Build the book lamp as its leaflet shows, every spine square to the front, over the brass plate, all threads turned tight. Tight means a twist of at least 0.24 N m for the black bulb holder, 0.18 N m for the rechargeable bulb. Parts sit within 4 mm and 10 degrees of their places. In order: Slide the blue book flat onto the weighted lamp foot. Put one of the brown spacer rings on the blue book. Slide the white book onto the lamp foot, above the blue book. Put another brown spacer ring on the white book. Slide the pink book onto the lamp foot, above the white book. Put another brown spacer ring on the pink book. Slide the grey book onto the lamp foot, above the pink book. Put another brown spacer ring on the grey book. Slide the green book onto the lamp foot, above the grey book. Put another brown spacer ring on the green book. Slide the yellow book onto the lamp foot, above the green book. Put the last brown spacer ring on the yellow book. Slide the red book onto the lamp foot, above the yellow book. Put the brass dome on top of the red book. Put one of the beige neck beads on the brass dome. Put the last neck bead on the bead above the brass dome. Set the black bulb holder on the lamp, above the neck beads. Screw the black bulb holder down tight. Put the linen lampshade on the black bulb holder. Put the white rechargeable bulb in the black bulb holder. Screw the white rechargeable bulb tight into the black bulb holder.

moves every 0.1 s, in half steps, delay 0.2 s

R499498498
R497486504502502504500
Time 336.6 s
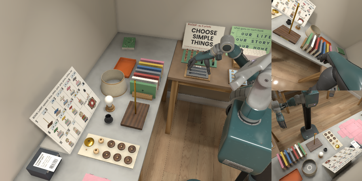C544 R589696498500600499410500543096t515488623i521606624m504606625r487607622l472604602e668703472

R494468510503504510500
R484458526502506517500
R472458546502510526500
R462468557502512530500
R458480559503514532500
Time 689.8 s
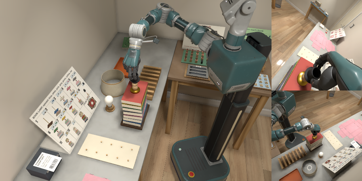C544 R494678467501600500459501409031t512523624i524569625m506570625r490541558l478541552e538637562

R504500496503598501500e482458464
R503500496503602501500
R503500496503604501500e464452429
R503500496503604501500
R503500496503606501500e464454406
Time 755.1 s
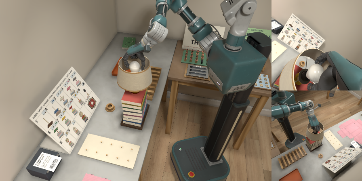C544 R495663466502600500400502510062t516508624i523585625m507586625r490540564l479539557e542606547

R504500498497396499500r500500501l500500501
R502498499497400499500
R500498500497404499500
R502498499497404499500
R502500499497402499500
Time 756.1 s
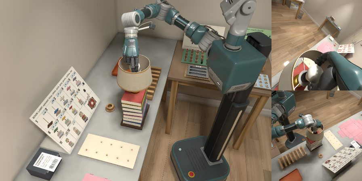C544 R494663467500600500519500402062t515508624i523585625m507585625r490540566l479539560e531631552

R502498499500384500500e449504403
R502500499500388500500
R504498498502426499500
R504500498502470499500
hold
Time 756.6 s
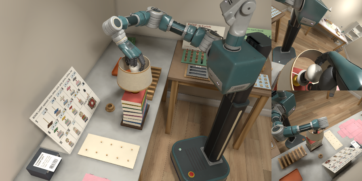C544 R494663466501600499593499463062t515508624i523585625m507585625r490540566l479539560e520633531

hold
hold
hold
R504500498t500505500i501495500m500495500
R503500501502504499500
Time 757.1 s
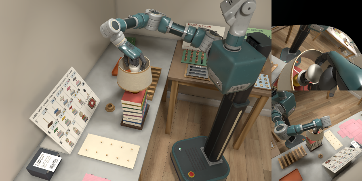C544 R494663467501600499595499468062t515508624i523585625m507585625r490540566l479539560e520633530

R503500501500508500500t500505500i500495500m500495500
R502500499500510500500i500499500m500499500
R504498498500512500500t500506500i499497500m500497500r500501498l500501498e505494509
R504498498500520500500t500508499i499496500m499496499r500500497l501500497
R504498498501534502500t501508499r500500497l501500497
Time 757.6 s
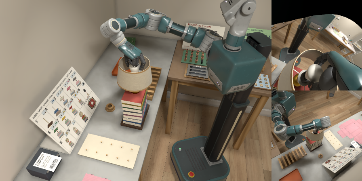C544 R494663467501600500593499463052t515513624i524580625m507581625r490540566l479539559e520633532

R505500497501552502500t501509499i500495500m500495499r500500497l501500497
R505500497501578502500r500500497e531498565
R505500497500602500500r500500497l500500498
R505500497500612500500r500500497l500500498e555492587
R505500497500614500500
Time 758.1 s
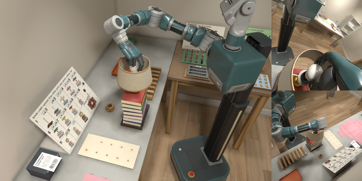C544 R494663467500600501565500424050t515514624i524579626m507579625r490540561l479539555e527632546

R504500496501610502500t502508500m500497500r500501498l500501498
R504500496501606502500t503507500i499497500l500501499e551474548
R506500495501602502500t503506500i499498500m500498500r499502500l500501500e547458530
R506500495500598500500e539452514
R506500495500596500500r500501501l500500501e526452498
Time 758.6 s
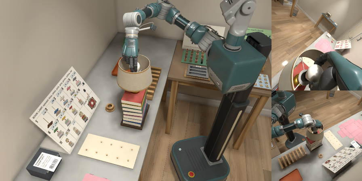C544 R494663467501600500472501404050t514513625i524578626m507579625r491541558l479540552e540626560

R504500496503596501500r500500501e515446481
R503502496503596501500
R501502497504602500500e498430443
R502502499504610500500
R502500499505616502500e488424401
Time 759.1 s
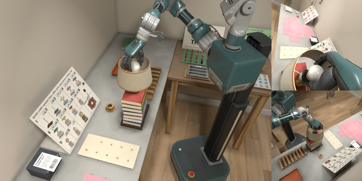C544 R494663466501600499413501451050t515514625i523578626m507580626r490542559l478540553e544615557

R503500501505616502500
R503500501504616500500e484446385
R504502500504616498500i500497499m499494499
R504500500505616497500
R504500500505616497500t499504499m499495499e485486395
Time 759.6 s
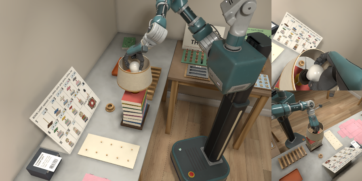C544 R494663466500600498418501557050t516515625i524579626m507581626r490542559l478540553e540596527

R506500499506616499500t499505499i499496500m500494499
R508498498504608500500t499507499r500500499e484506425
R506500499502568499500i499495500m500493499r500501498l500501499
R508498498502526499500t498507500
Rl500501499
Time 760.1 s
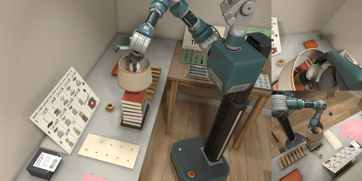C544 R494664466500600499502501600049t517516624i524579625m506581626r490542559l478540553e537595508

Rt497507499i500497499m500496499
Rt498505499m500497499
R507500496501490497500t499502500i500499500m500499500
R505498497501480497500t500499500i499500500m499500500
R505498497500460500500t500498500i499501500m500501500
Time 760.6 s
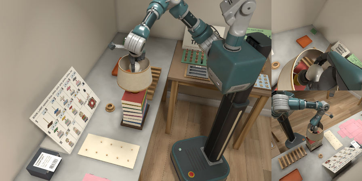C544 R494664467500600500505500600050t517515624i525579625m507580626r490543557l478542552e537595507

R503498496498440501500t500498500i499501500m500502500
R503498496498418501500t500497500i500502500m500502500e516492550
R504500498500402500500t500495500i500504500m500504500r500499501l500499501
R505500497500394500500t499496500i500504500r500498504l500500503
R504500498498394501500t498498500i500502500m500502500r500499504l501498505e515516596
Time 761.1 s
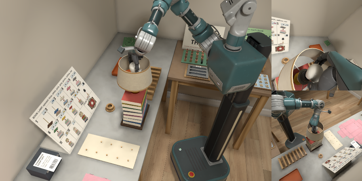C544 R494664466501600500448501586058t517510625i524583625m506584626r490542558l478541552e540594518

R504498498498394501500l500499503
R504498496498394501500r500500502e515542605
R504500496497394499500r500500502l500500502
R503498496497394499500r500500502e510568600
R504500498498396501500r500500502
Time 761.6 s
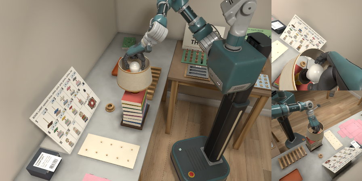C544 R495664466501600500400501507062t515508625i524585625m506585626r490541563l478540557e543602544

R504500498498398501500r500500502l501500501
R504500498497402499500
R501498497497404499500r500499501e481588539
R500498500497402499500r500499501l500499501e466598522
R499502503499400498500
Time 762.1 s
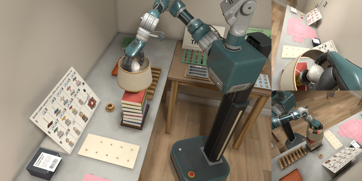C544 R495663466500600501434501425062t515508625i524585625m506585626r490541565l479540559e543621560

R501502502499398498500
R504498498497394499500
R504498498497394499500
R502500499499394498500e449514434
R502500499499392498500
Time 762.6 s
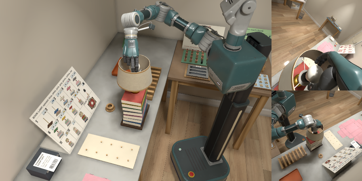C544 R494664467500600500520500402062t515508625i524585625m506585626r490540566l478539560e532635554

R501498497499392498500
R504500498502392499500e456494408
R504500498502394499500
R504498498502420499500
R502500499502460499500e487498462
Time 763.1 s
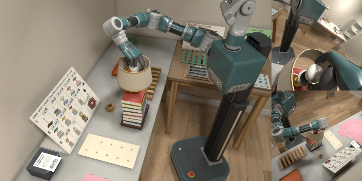C544 R494664466501600499592499460062t515508625i524585625m506585626r490540566l478539560e520635533

hold
hold
hold
hold
R504500498501502502500t500503500i500496500m500496500
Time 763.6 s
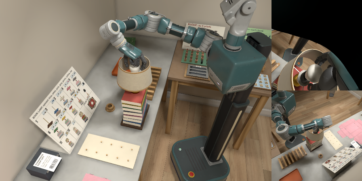C544 R494664467501600499597499477062t515508625i524585625m506585626r490540566l478539560e519635528

R503500501501504502500t500505500i500495500m500495500
R503500501500508500500i500495500m500495500
R504500498500510500500t500504500i500496500m500496500
R504500498500514500500i500498500m500498499
R504498498500520500500t500507499i499497500m500496499r500500497l501501498
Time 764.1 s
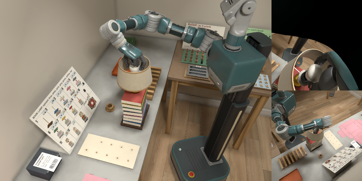C544 R494664467501600500596499472052t515513625i524580625m506580626r490540566l478539560e519635530

R504498498500534500500t500508499
R504500498500552500500t501509499i499495500m500495499r500500497l501500497e517498543
R505500497501578502500r500500497l501500498
R505498497501602502500m500495499r500500497l500500498e542496584
R505498497500612500500r500500497l500500498
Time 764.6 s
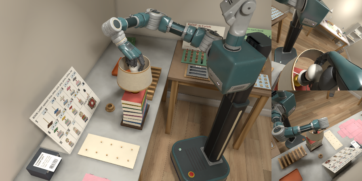C544 R494664467501600500577500437050t515514624i523579626m506579625r490540562l479539556e523635539

R504500496500614500500r500500497l500500498e558488583
R504500496500612500500
R504500496501610502500t502507500m500497500r500501498l500501498
R504500496501604502500i500497500e546470537
R504500496501598502500r499502499l500501499
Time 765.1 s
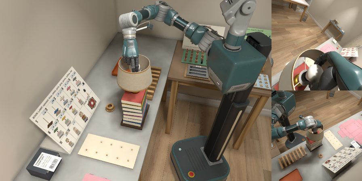C544 R494664467501600500498500400050t514513624i523578626m506578625r490540559l479540554e534632556

R504500496501596502500t503507500i500498500m500498500e530452507
R504500496503596501500t503506500r500501501
R506500495503596501500i500499500l500500501
R504502496503602501500t503505499r500500502
R502502499503608501500l501499502e489432434
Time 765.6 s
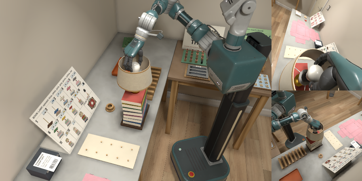C544 R494664466501600499416501445050t515514625i524578626m506580626r490542558l478541553e542619558

R502502499504612500500t501503500r500499502
R503500501504614500500e482430397
R503500501504616500500
R504500500504616500500i500497499e481456386
R504502500505616497500t500503499m500494499e487462386
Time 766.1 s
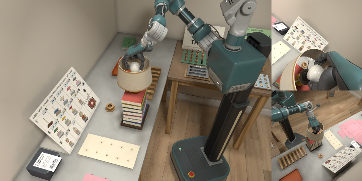C544 R494664466501600498408501540050t516515625i524579626m506581626r490541561l479540555e539602537

R505500502505616497500m500495499
R506500499506616499500t499505500m499493499r500501499l500501499e483494408
R506500499504606498500t499506500i499496500r500501498
R507498496504568498500t500507500r500501498l500501498
R505498497502528499500m500494499r500501498
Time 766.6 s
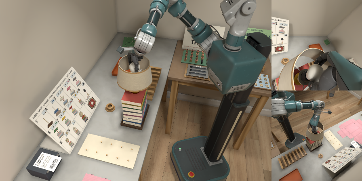C544 R494665466500600499486501599050t515515624i525579625m506580626r490542560l479541554e535598513

Rt503506500m500495499
R505498497t503505499
R505498497502498499500t503503500i499497500m500497500
R504498498502492499500t500501500i500499500m500499500
R503498496500482500500t499500500i500501500m500501500
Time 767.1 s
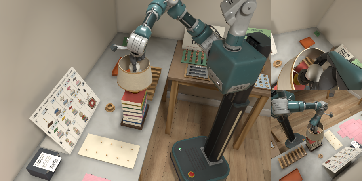C544 R494664467500600500498500600050t515515624i525579625m506580626r490543558l479541553e534598511

R503498496500462500500t499499500i500501500m500501500
R504498498500442500500t499498500i500501500m500502500e512494532
R504498498498424501500t499497500i500502500m500502500
R504498498498414501500t500495500i500504500m500505500r500499501l500500501
R504500498498410501500i499503500m500503500r500498503l500500503e515506573
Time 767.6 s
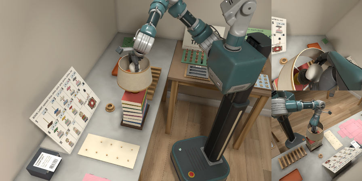C544 R494664466501600500458500591055t514512625i525582626m506583626r490543558l479541553e536597517

R504500498500408500500m500501499r500499503
R504498496500406500500t501499500l500498504
R505500497498408501500r500500502e515538591
R504500498497408499500l501499503
R504498498498414501500r500500502
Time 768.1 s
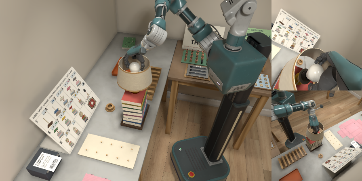C544 R494664466501600500405501530061t515509625i524585626m506585625r490541561l478539557e540602538

R504498498498444501500r500500502
Rl500500501
Rr499500502
hold
hold
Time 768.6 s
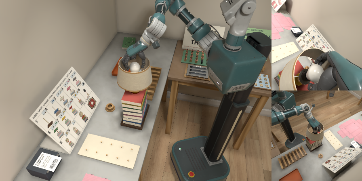C544 R494664466501600500401501489061t515509625i524585626m506585625r490541564l479539559e541610549

Rr500499501
R503500501
R503500501
R503500501
hold
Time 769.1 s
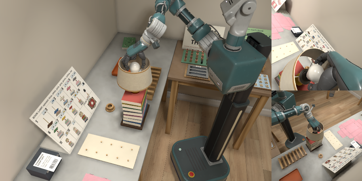C544 R494664466501600500401501489061t515509625i524585626m506585625r490540566l479539560e542610550

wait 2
R500498500t500504500i500496500m500496500
R499500503m500495500e504498504
Rt500504500i500496500m500495500
Rt500504500i500495500m500495500
Rt500504500i500495500m500495500
